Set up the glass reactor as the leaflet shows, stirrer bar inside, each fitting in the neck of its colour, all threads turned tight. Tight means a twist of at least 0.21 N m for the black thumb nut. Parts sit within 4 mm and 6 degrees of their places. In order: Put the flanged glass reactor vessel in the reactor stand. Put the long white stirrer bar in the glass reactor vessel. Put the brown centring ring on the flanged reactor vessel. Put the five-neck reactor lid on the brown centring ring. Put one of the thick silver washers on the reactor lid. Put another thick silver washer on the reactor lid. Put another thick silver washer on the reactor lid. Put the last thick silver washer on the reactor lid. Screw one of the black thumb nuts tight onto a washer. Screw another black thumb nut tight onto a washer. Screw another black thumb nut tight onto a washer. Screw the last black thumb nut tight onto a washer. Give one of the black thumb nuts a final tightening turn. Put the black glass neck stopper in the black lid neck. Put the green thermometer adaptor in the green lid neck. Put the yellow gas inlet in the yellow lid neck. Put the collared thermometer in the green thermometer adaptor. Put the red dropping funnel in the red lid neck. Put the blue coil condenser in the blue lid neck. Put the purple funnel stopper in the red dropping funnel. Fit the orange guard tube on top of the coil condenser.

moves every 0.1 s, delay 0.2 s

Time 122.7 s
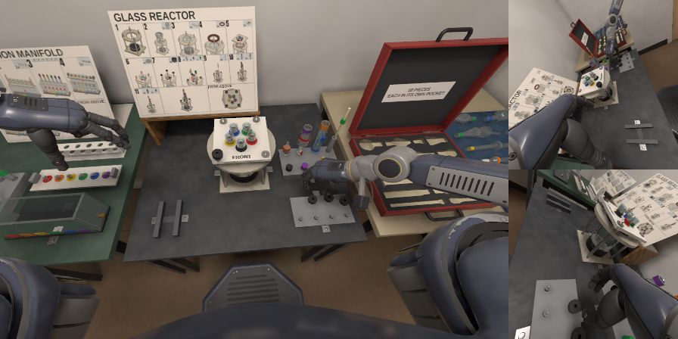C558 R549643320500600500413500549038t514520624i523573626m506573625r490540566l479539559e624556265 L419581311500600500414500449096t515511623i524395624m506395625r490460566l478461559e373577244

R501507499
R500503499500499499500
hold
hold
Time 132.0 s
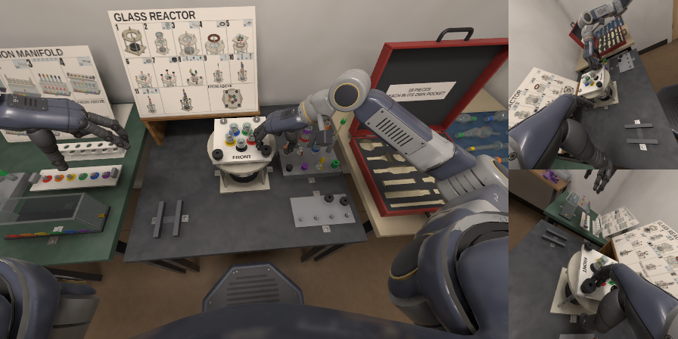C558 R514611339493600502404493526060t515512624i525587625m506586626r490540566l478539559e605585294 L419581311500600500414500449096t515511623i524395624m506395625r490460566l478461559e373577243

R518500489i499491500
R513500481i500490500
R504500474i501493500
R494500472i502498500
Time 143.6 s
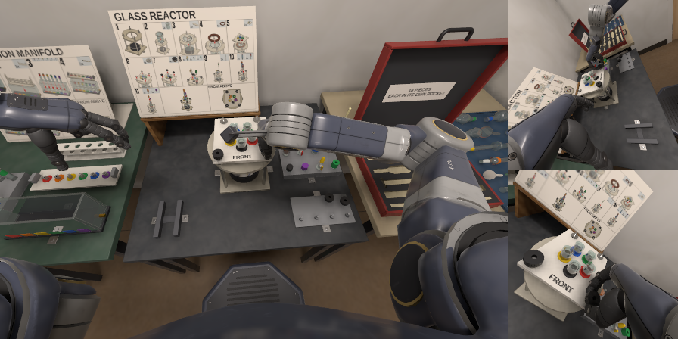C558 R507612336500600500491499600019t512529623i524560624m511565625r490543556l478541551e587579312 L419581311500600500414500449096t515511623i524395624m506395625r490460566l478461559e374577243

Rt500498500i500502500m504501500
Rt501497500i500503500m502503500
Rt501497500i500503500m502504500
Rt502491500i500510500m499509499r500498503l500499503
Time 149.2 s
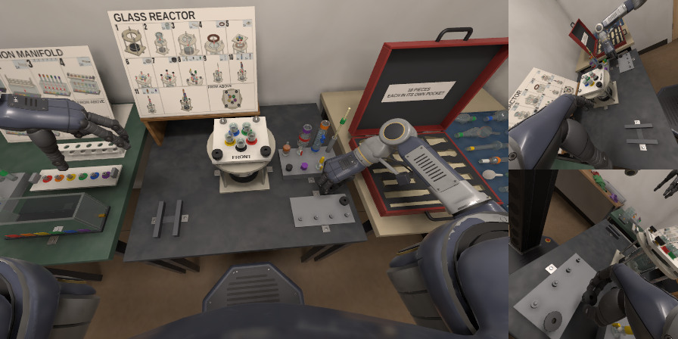C558 R559640327500600500402500480021t515528624i524565625m506563625r490540559l479540554e615592267 L419581311500600500414500449096t515511623i524395624m506395625r490460566l478461559e373577244

R464461531500509500500t501514496i499493498m500495498e492482540
R460464531500509500500i499492498m500494498r500501499l500501499e488482541
R458467530501510500500l500501499e484482541
R456469529501510500500r500501499e481480540
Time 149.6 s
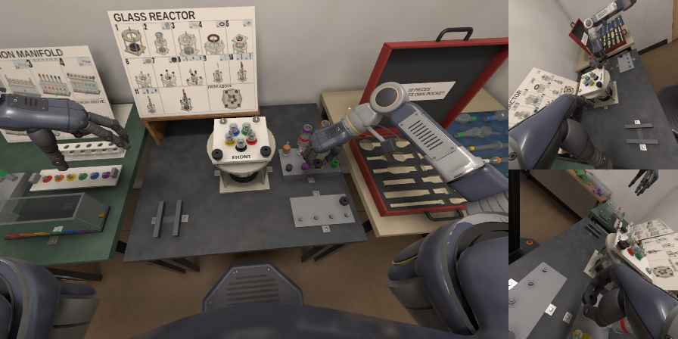C558 R546625339500600499400500492021t515528624i524565625m506563625r490541557l479540552e614586279 L419581311500600500414500449096t515511623i524395624m506395625r490460566l478461559e373577244

R454471528501510500500
R452474528501511500500
R450476526501511500500r499501499e469480536
R448478524501510501500e465479534
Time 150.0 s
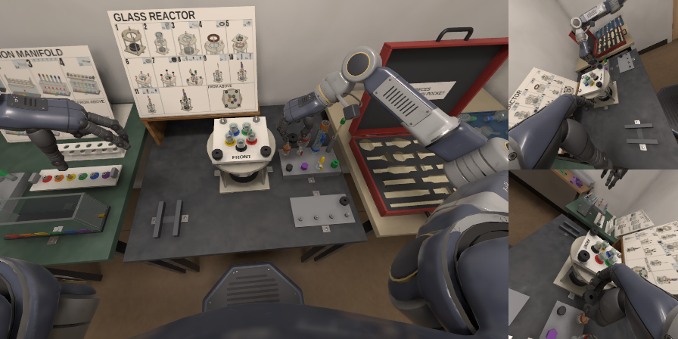C558 R526611352501600499400501507021t515528624i524565626m506563625r490542556l478541551e605577297 L419581311500600500414500449096t515511623i524395624m506395625r490460566l478461559e373577243

R447480522501510501500e462479531
R445484520501509500500e458481528
R445488518501509500500e454485525
R449494514501508500500e457488519
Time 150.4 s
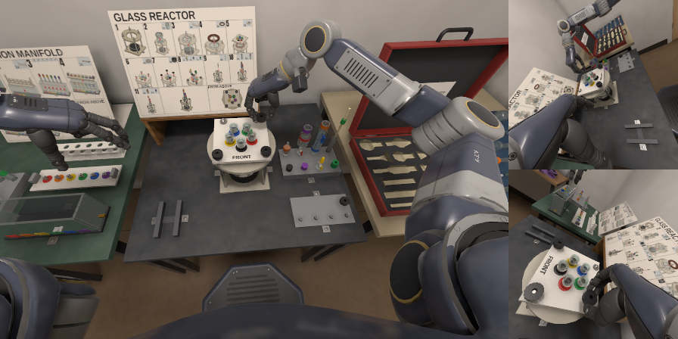C558 R498601364500600499403500524021t515528624i524565626m506563625r490542556l478541551e585566316 L419581310500600500414500449096t515511623i524395624m506395625r490460566l478461559e373577243

R456500510501506500500e461492514
R467507506501504500500
R477512504501503500500
R489513502
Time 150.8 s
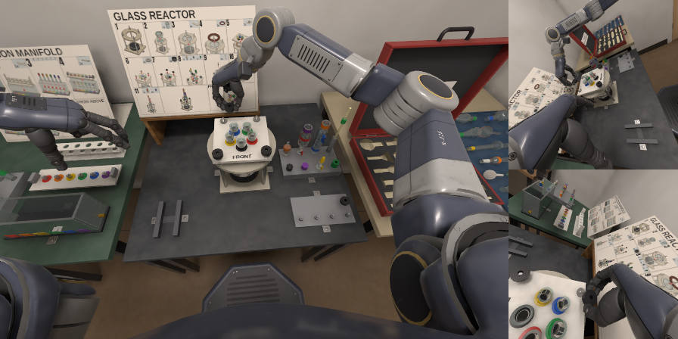C558 R479599369500600499405501532021t515528624i524565626m506563625r490542556l478541551e571562321 L419581310500600500414500449096t515511623i524395624m506395625r490460566l478461559e373576243

R497510500500501501500
R501505499
hold
R501500499501500500500
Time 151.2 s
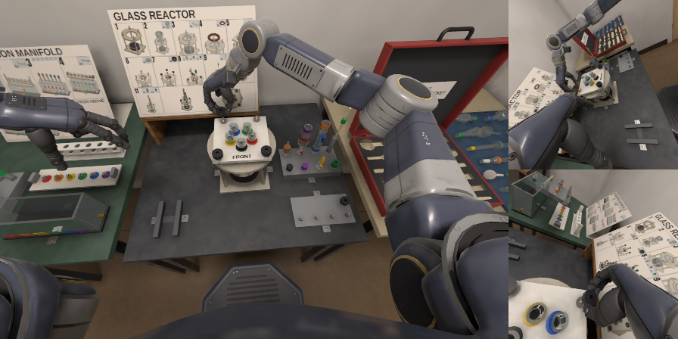C558 R474604370500600499406500535021t515528624i524565626m506563625r490542556l478541551e565564323 L419581310500600500414500449096t515511623i524395624m506395625r490460566l478461559e373576243

hold
hold
hold
R503502499
R503506498
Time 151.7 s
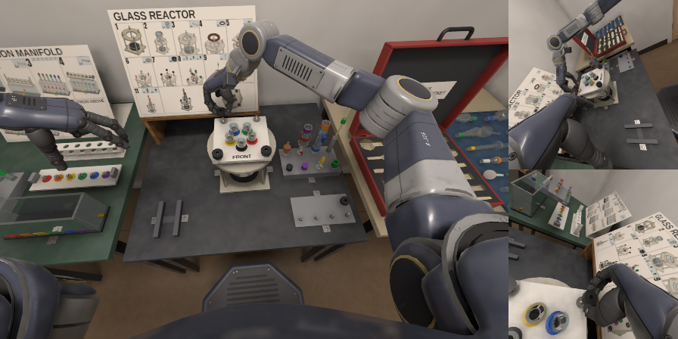C558 R474604370500600500406500535021t515528624i524565626m506563625r490542556l478541551e565564323 L419581310500600500414500449096t515511623i524395624m506395625r490460566l478461559e373576243

R502508498
R502508499
R501507499
R501506499500503500500
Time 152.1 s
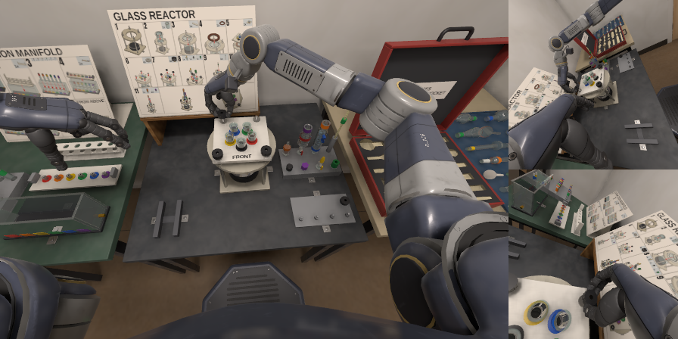C558 R475607369500600500406500535021t515528624i524565626m506563625r490542556l478541551e566566322 L419581310500600500414500449096t515511623i524395624m506395625r490460566l478461559e373576243

R501503499500517500500e504492500
R502501499500531499500
R502501499500538499500
R502501499500539500500
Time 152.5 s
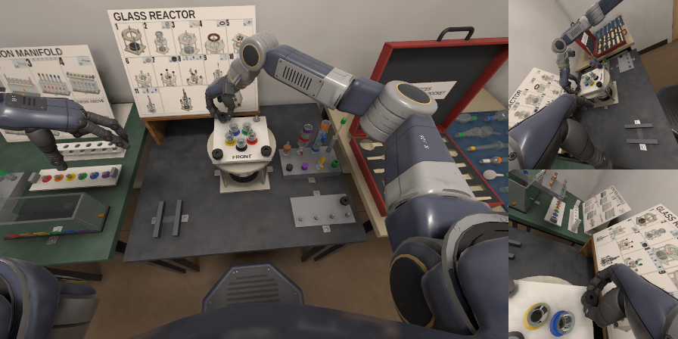C558 R475609370500600500414500551021t514528624i524565625m506563625r490542556l478541551e567563322 L419581310500600500414500449096t515511623i524395624m506395625r490460566l478461559e373577243

R502501499500540500500e485484503
R501501499500541499500t503514497r500501500
R501501500501541499500e467490504
R501501500501541499500
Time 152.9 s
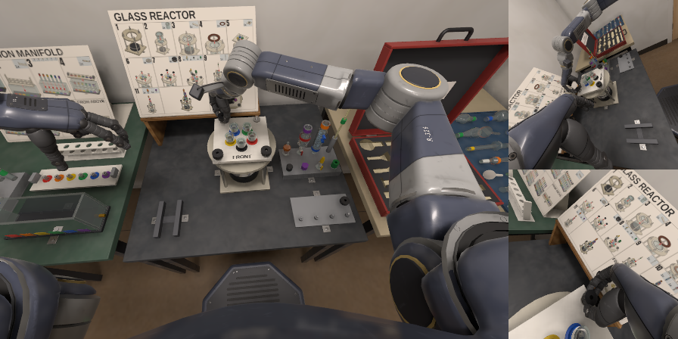C558 R475610370499600499451500587021t514528624i524564625m506563625r490542556l478541551e564558323 L419581311500600500414500449096t515511623i524395624m506395625r490460566l478461559e373577243

R501501500500541500500e459496501
R501501500500540500500
R501501499500527499500
R501501499500511499500t504515496m500496499
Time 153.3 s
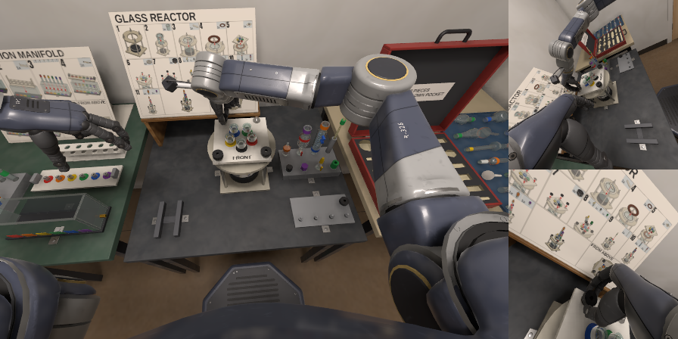C558 R475610370499600500518500598021t514527625i524563625m506562625r490543556l478541551e545555324 L419582311500600500414500449096t515511623i524395624m506395625r490460566l478461559e373577243

hold
hold
R501501498501500499500t504513497i499495499
R500501496t501505499i500498499m500498499
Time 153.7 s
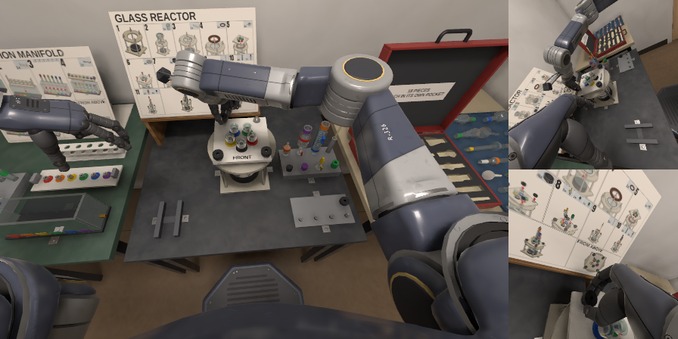C558 R475610370500600500535500594021t514527624i524563625m506563625r490543556l478541551e542556324 L419582311500600500414500449096t515511623i524395624m506395625r490460566l478461559e373577243

R499502494501500499500t499499500i500500499m500501500
R498502492502500499500t499497500i500501500m500502500
R497502491502500499500t500496500i499502500m500502500
R497502490502499499500t500495500i499502500m500502499e497497499
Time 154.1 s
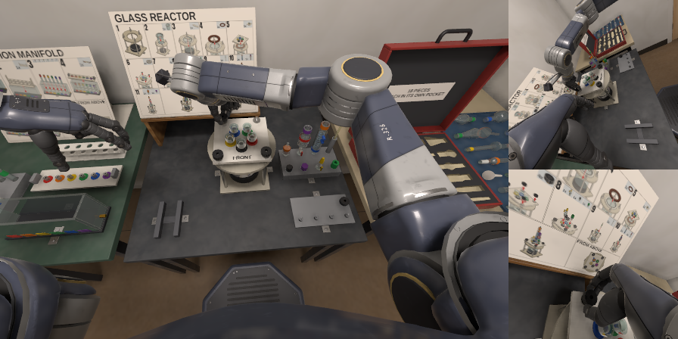C558 R475610369501600503535497593024t514527624i524566625m506565626r490543556l478541551e541556323 L419582311500600500414500449096t515511623i524395624m506395625r490460566l478461559e373577243

R497502490501499499500t501490500i499508499m500510499r500498503l500500502
R498502490501499499500t501487500i499514499m500516499r500499503l500499503
R502502490i499513499m500515499r500498506l501498506
R508501491i500509499m500511499r500500504
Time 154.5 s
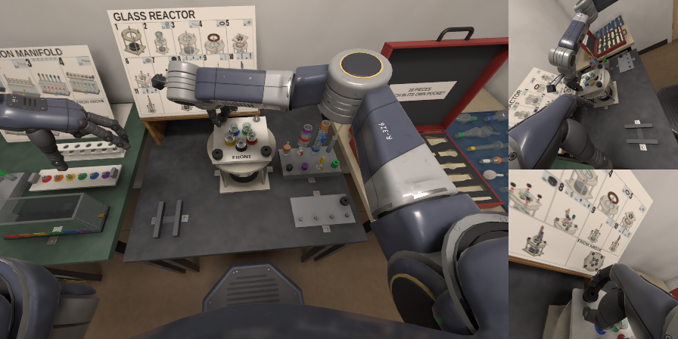C558 R474610367502600506535493593037t514521624i524574626m506573626r490543557l478541551e540554323 L419581310500600500414501449096t515511623i524395624m506395625r490460566l478461559e373577243

R511499489t500498500m500501500r500499503l500500503
R511499485m500496500r500500502l500500502
R505499482i500498500r500500502l500500502
R498500482i500496500r500500502l501499502
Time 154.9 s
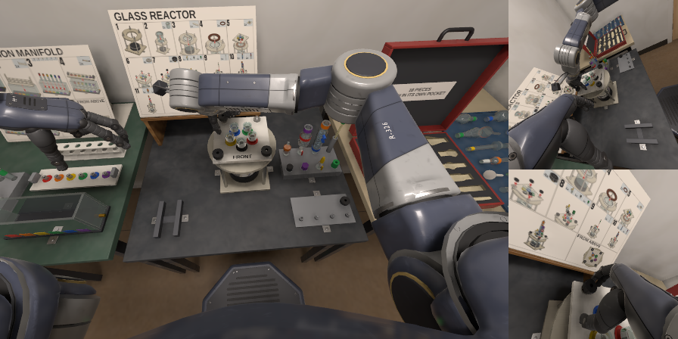C558 R476610363503600507535492594062t515511624i524588624m506587625r490541562l479540557e543554324 L419581310500600500414501449096t515511623i524395624m506395625r490460566l478461559e374577243

R489500484i500493501r500500502
R482500488i501492501e483500498
R475500497i501491501r500499501e476498496
R472500507i502495501r500499501
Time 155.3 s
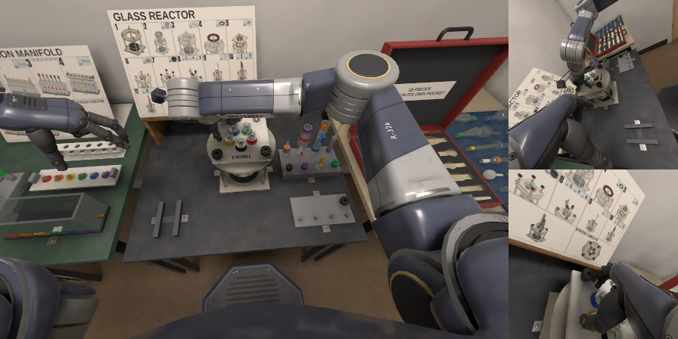C558 R475611356503600507536492593060t515511624i521588624m506583625r490541565l479539559e540554323 L419581310500600500414500449096t515511623i524395624m506395625r490460566l478461559e373577243

R480500515i502499500
R488502519499499501500i501501500m502503501
R501503520i501502500m502506502
R510503518i500502500m501508502
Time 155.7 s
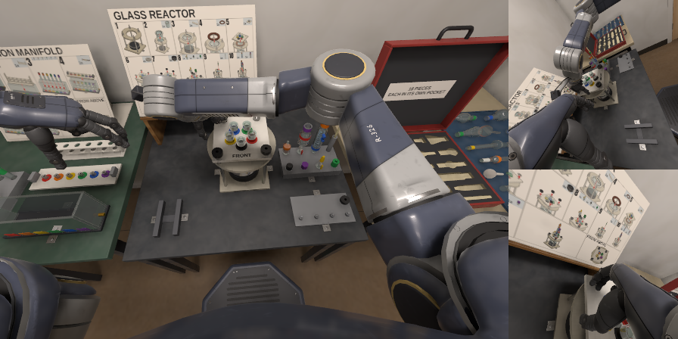C558 R466609358503600507535492593053t515511624i523580626m505577624r490540566l479539559e533553323 L419580311500600500414501449096t515511623i524395624m506395625r490460566l478461559e373576245

R518501513m500508502
R522500507m499507501
R526500500m499505501e520497504
R523499492m498500500e520495503
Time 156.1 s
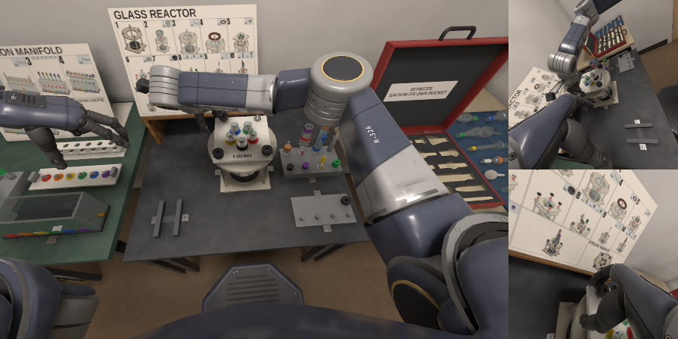C558 R467610364502600506534493594056t515511624i524582625m509582625r490540566l479539559e535554322 L419580311500600500414500449096t515511623i524395624m506395625r490460566l478461559e374576244

R517499488m499497500
R512500485m499496499
R504499482i498495500
R497499481i499494500
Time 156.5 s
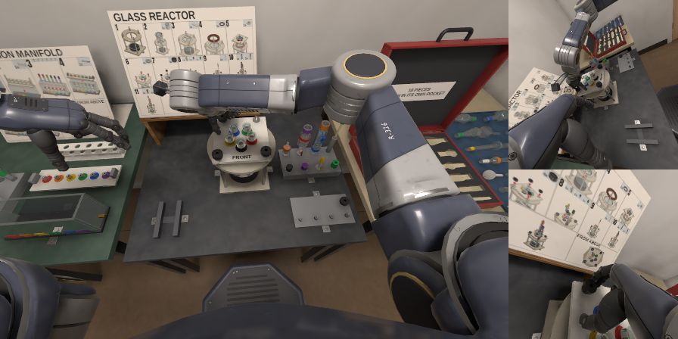C558 R477611362503600507535493593060t515511624i525587625m507585626r490540566l479539559e544554324 L419581310500600500414500449096t515511623i524395624m506395625r490460566l478461559e373577243

R489499483i499492500
R482499487i500492500
R475500496i501494500e475499496
R474500507i502499500
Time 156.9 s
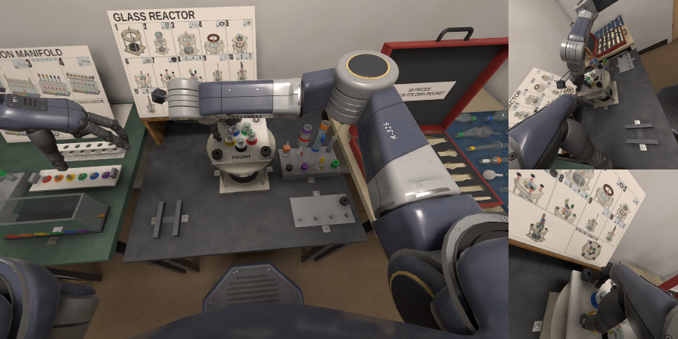C558 R476611356503600507536493593058t515511624i522584625m506583625r490540566l479539559e542554324 L419581310500600500414500449096t515511623i524395624m506395625r490460566l478461559e373577243

R481499514i501502500
R489501520i501503500m502505501
R501503521i500503500m502507501
R510503518m501509502
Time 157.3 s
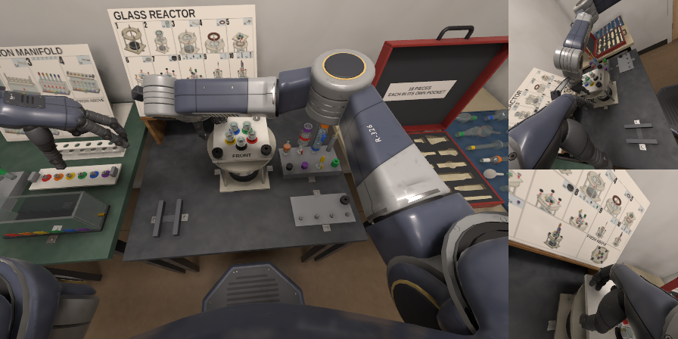C558 R465609359503600507536492593052t515511624i523580625m505576624r490540566l479539559e532554322 L419580311500600500414501449096t515511623i524395624m506395625r490460566l478461559e373576245

R518502513m501509502
R522500507m500508501
R525500500e519498504
R523499492m498500500e521495503
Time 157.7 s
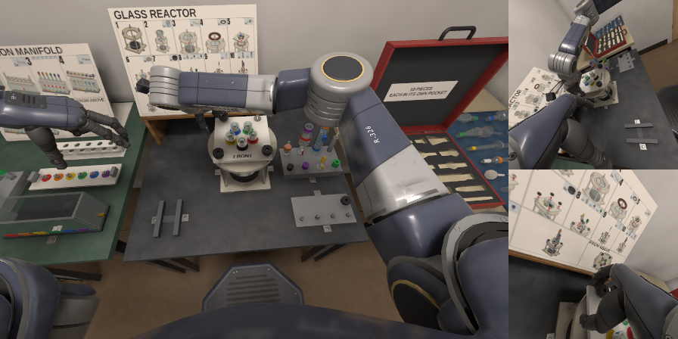C558 R468610365502600507534493594056t515511624i523582625m509582625r490540566l479539559e535554322 L419581311500600500414500449096t515511623i524395624m506395625r490460566l478461559e374576244

R517499487m499497500
R512500484m499496500
R504500482i499495500
R497500481i499494500
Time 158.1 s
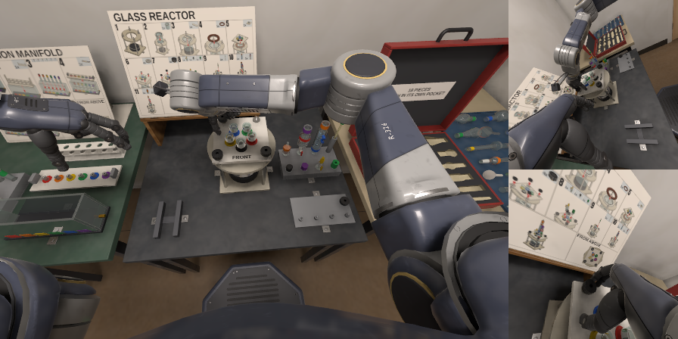C558 R476611363502600507535493593060t515511624i524586625m507586626r490540566l479539559e543554324 L419581310500600500414500449096t515511623i524395624m506395625r490460566l478461559e373577243

R489499483i500493500m500499499
R482499487i501492500
R475500497i502494500
R474500508e474499495
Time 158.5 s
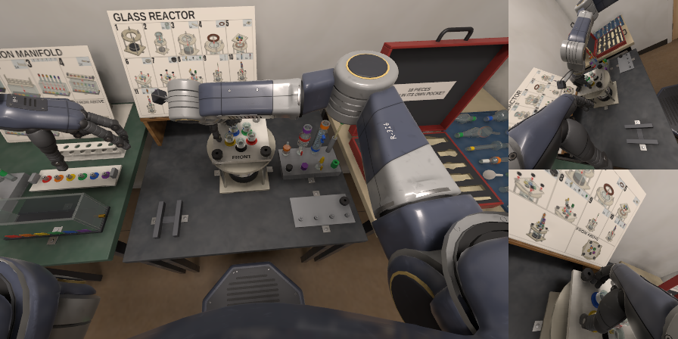C558 R475611355503600507536493593056t515511624i522582625m506583625r490540566l479539559e540555324 L419581310500600500414500449096t515511623i524395624m506395625r490460566l478461559e373577243

R482500514i500502500
R490502519i500503500m502505501
R500503520i500503500m502507502
R509503519i500502500m501509502
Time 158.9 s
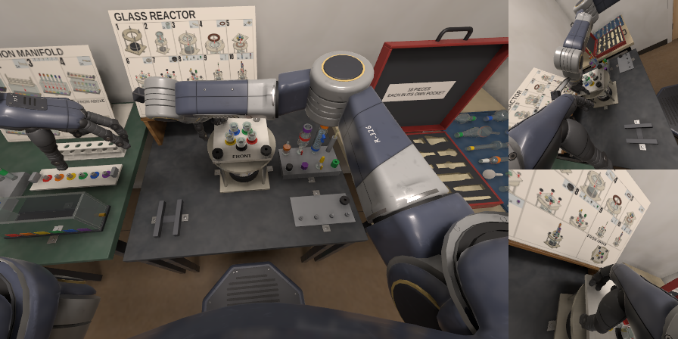C558 R466610359503600507535492593052t515511624i524580625m506576624r490540566l479539559e532554323 L419581311500600500414501449096t515511623i524395624m506395625r490460566l478461559e373576245

R518502514m500510502
R522500507
R525499499m498505501
R522499493m498500500e519496503
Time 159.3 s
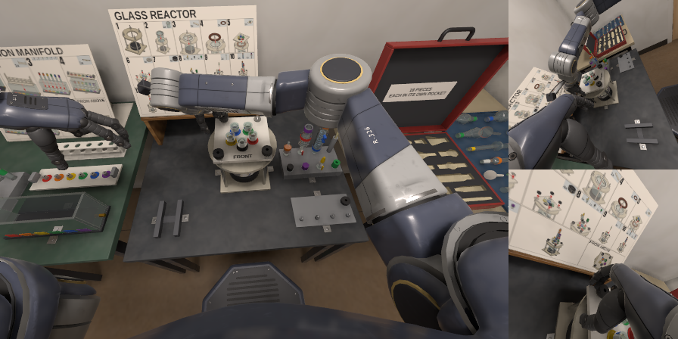C558 R469611365503600507535493594058t515511624i524582625m508585626r490540566l479539559e537555323 L419581311500600500414500449096t515511623i524395624m506395625r490460566l478461559e374576243

R513499494m499497500
Rm500495499
Ri499497500
hold
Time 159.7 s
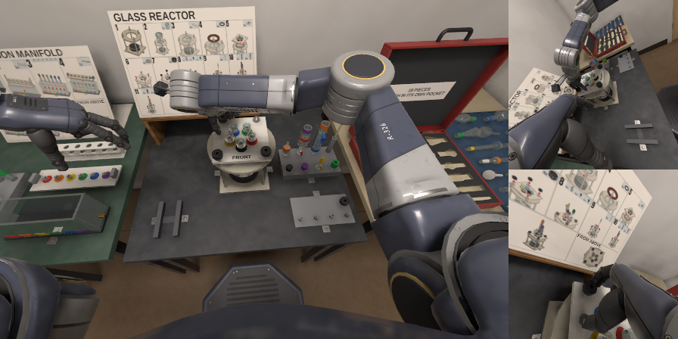C558 R475612364502600507535493593059t515511624i524584625m506586626r490540566l479539559e542554324 L419582310500600500414500449096t515511623i524395624m506395625r490460566l478461559e373577243

R501499498
R505499492i500496500
R508499485
R505499481i500494500
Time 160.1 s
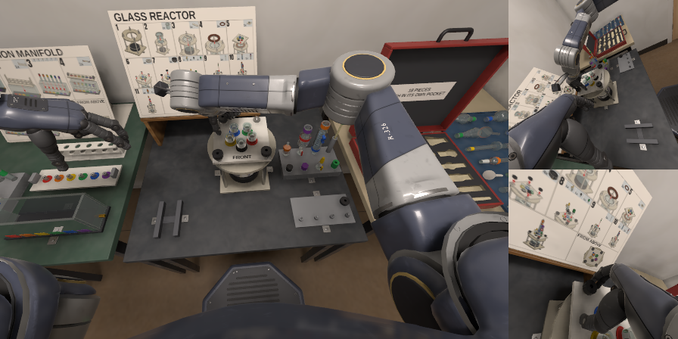C558 R476612363503600506535493593058t515511624i524585625m507582625r490540566l479539559e543554324 L419582310500600500414500449096t515511623i524395624m506395625r490460566l478461559e373577243

R498499481i500492500
R489500483i500491500
R482500487
R476500497i501495500e477499496
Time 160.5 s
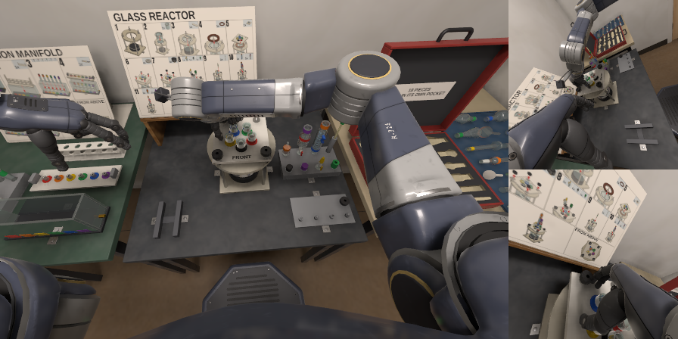C558 R477612358503600507536493593058t515511624i523585625m507582625r490540566l479539559e544555324 L419581310500600500414500449096t515511623i524395624m506395625r490460566l478461559e373577243

R475500507i501501500
R481499514i500504500
R490501520i500505500m502506501
R501503520m502508501
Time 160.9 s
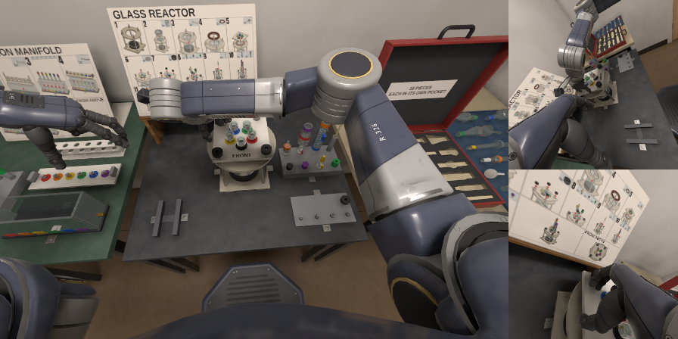C558 R467609357503600507536493593052t515511624i524578625m505578624r490540566l479539559e533553323 L419580311500600500414501449096t515511623i524395624m506395625r490460566l478461559e373575245

R510503518m501509502
R518502513m500509502
R522500507m499507501e518498504
R525500499e520496504
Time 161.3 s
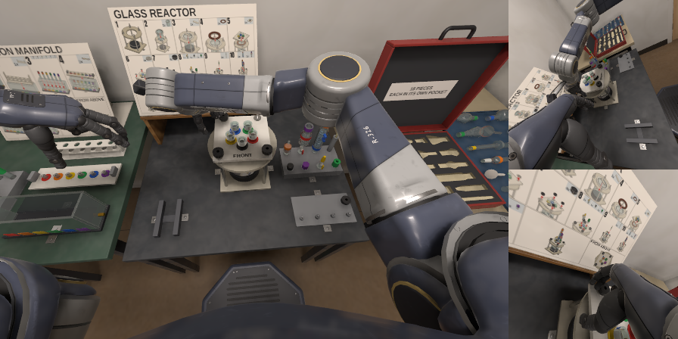C558 R467610364503600506535493594056t515511624i523582625m508581625r490540566l479539559e535554322 L419580311500600500414500449096t515511623i524395624m506395625r490460566l478461559e374575244

R523500493m498500500
R516500497m499497500
R509499502500499500500t500504500i499499500m500496499
R503498503498494500500m500495499
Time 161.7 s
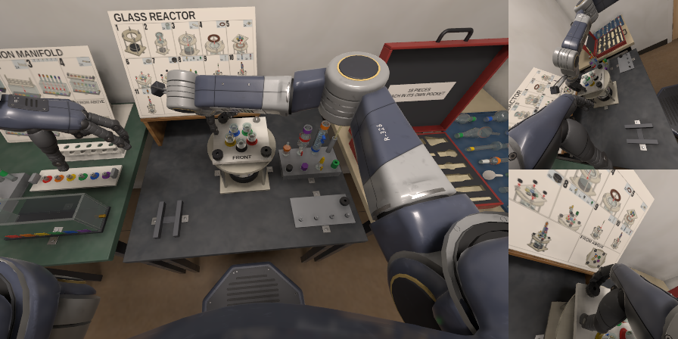C558 R475612364502600507535493593060t515511624i524585625m506587626r490540566l479539559e543555324 L419582310500600500414500449096t515511623i524395624m506395625r490460566l478461559e373577243

R501497504496487501500t500505500i500501500m500495500
R499496507493477502500t500504500m500495500
R498496509491467501500t500504500m500495500e527499500
R498496508492461500500t500503500m500495500e524502500
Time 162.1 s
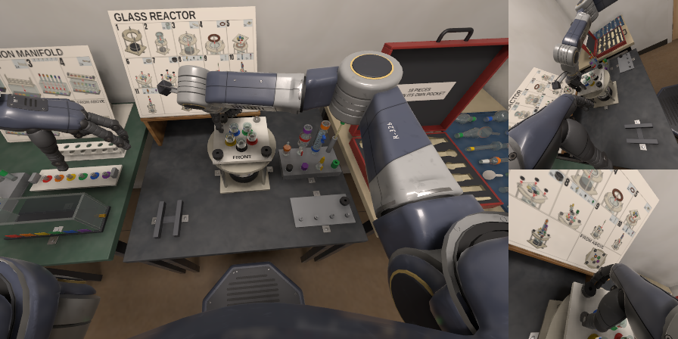C558 R477612366502600504525496597053t515515624i523583625m506582625r490540566l479539559e547555324 L419582310500600500414501449096t515511623i524395624m506395625r490460566l478461559e374577243

R498496506494458500500t500503500i500497500m500498500e523507499
R498497502496456500500t501516497i500489499m500493498r500501498l500501498e521511498
R500499500499454500500t500501500i500495500m500498500r500501500l500501500
R501499499500454501500i500495500r500500501l500500501
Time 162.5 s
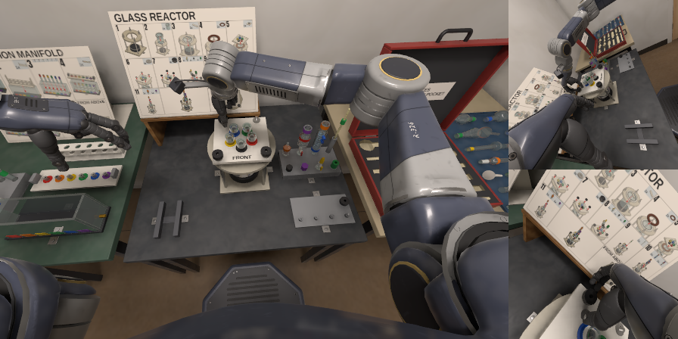C558 R475610369503600492469508595046t515519624i524583625m506576625r490540566l479539559e557556324 L419582310500600500414500449096t515511623i524395624m506395625r490460566l478461559e373577243

R501500499500455501500t499492501i500498501m500502501
R501500499500455501500e493515500
R501500499500455500500t500499500
R500501498500457500500
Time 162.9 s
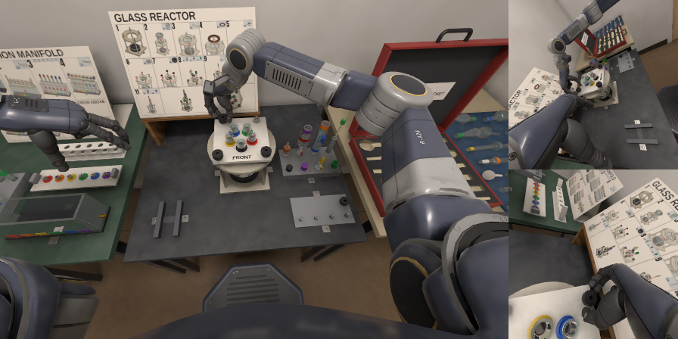C558 R475610369508600496411509545040t515520624i524575625m506574625r490540566l479539560e561565323 L419582310500600500414500449096t515511623i524395624m506395625r490460566l478461559e373577243

R500503498500462501500
R501504498500470501500t500504500i500497500m500498500r500500499l500500499
R502503498501480500500t501514498i500492499m500494499r500500498l500500498
R502501499501489500500t500505500i500494500m500495500r500500499l501500500
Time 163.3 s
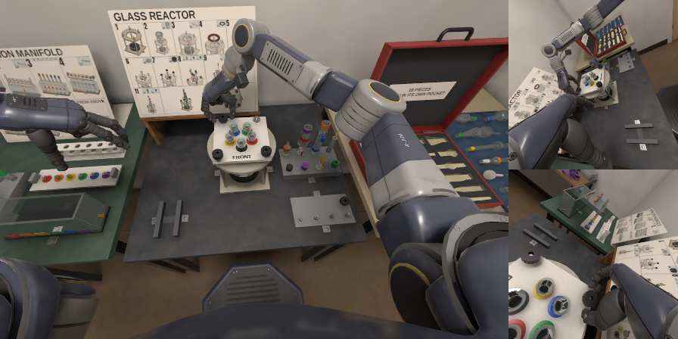C558 R474611369509600500401509491040t515519624i523574626m506574625r490540567l479539560e552567324 L419581310500600500414500449096t515511623i524395624m506395625r490460566l478461559e373577243

R502500499t500503500i500495500m500496500
Rt500496501i500496501m500496501r500500501l500500501
Ri500495500m500496500
Ri500494500m500495500
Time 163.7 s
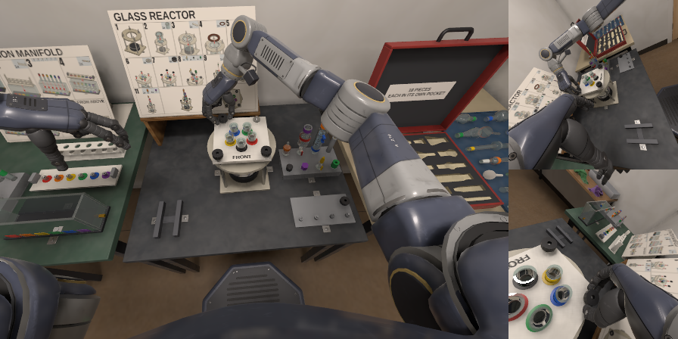C558 R475612369508600502404508472027t515526624i524567626m506569625r490540565l479539560e547567324 L419581310500600500414500449096t515511623i524395624m506395625r490460566l478461559e373577243

Ri500498499m500495500
Rm500495500
Rt500512498i499493498m500496498r500500499l501500499
Rt502528491i498485495m499489494r500500497l501500497
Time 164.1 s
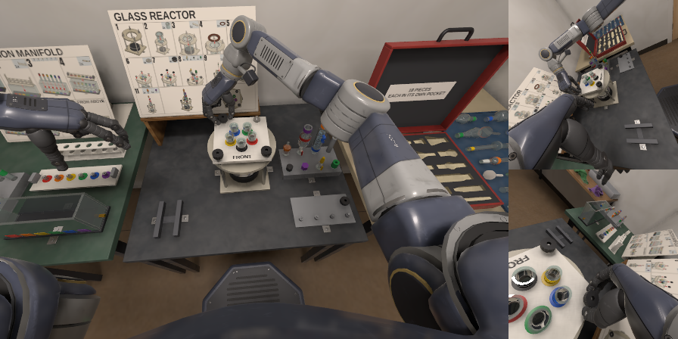C558 R474612369508600502404509472026t515523625i524564626m506564626r490540566l478539560e547567324 L419581310500600500414500449096t515511623i524395624m506395625r490460566l478461559e374577243

Rt504540483i497478492m499483490
R502500500500510500500t504539482i496478491m499481490r500500497l501500497e509497501
R502499500500527500500t504539483i496477491m499480491r500500497l501500497
R502499500501538500500t504538482
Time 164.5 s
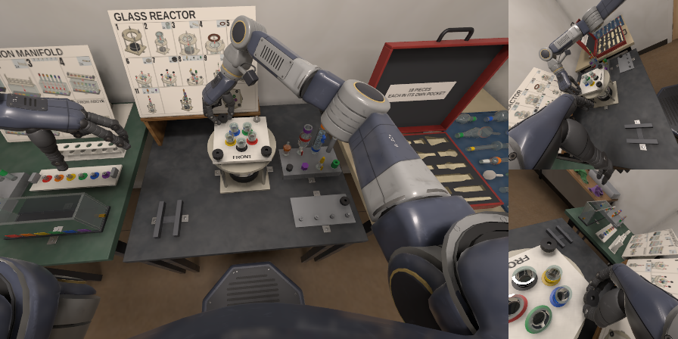C558 R475612369508600502404509474020t516528624i525562625m506563624r490540563l479539557e549566324 L419581310500600500414500449096t515511623i524395624m506395625r490460566l478461559e374577243

R502499501501542500500r500500497l500500498
R502499501500543500500t506539482m500480490r500500497l500500498e522490498
R503499501500543500500
R503499500500540500500
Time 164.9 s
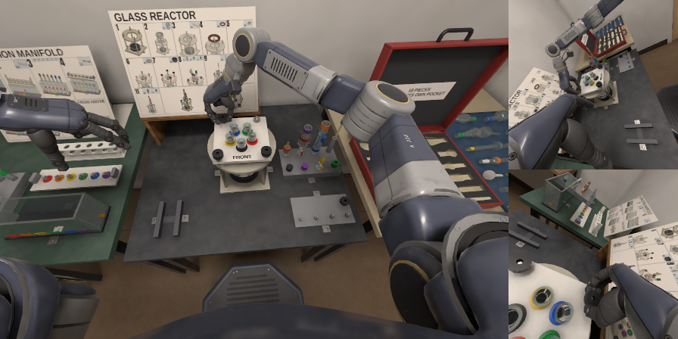C558 R474612369509600498403509522019t513528624i527560625m505564625r490540560l479539555e559567323 L419582310500600500414500449096t515511623i524395624m506395625r490460566l478461559e373577243

R503499500500536500500t508539482r500501498l500501499
R503499500501532500500e493485501
R503499499501527500500
R503499499500518499500i492479491r499501499l500501499
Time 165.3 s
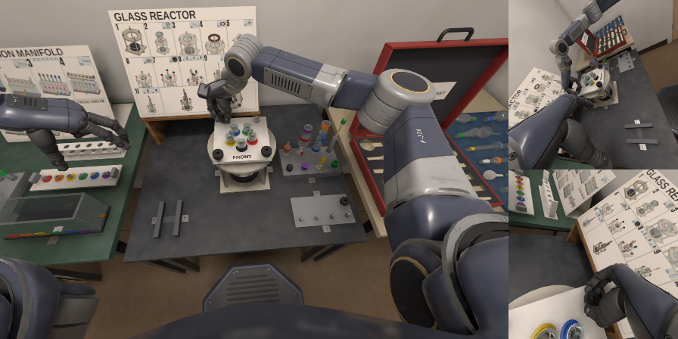C558 R475612369506600493432509573019t513528624i528559625m506564625r490540558l479539553e563561323 L419581310500600500414501449096t515511623i524395624m506395625r490460566l478461559e374577243

R502499499500508499500
hold
R504499499500501500500t507539482m500481491r500502499l500501499
hold
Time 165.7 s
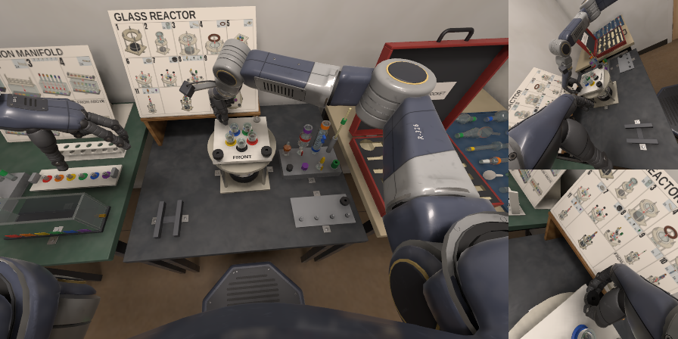C558 R474612369504600492454508589020t515528624i521562626m505563625r490541557l478541552e560557324 L419581310500600500414500449096t515511623i524395624m506395625r490460566l478461559e374577243

hold
R503499499500516499500
R503499499500533499500t503539482i500475489e479491501
R503499499500539500500
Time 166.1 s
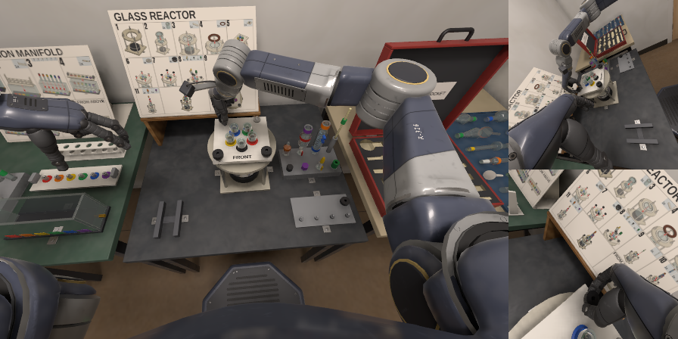C558 R475612369503600492458509590020t518528624i520563626m507563625r490543556l478542551e558557324 L419581310500600500414500449096t515511623i524395624m506395625r490460566l478461559e374577243

R503498498500537500500
R504498498500523499500
R504498498500508499500
hold
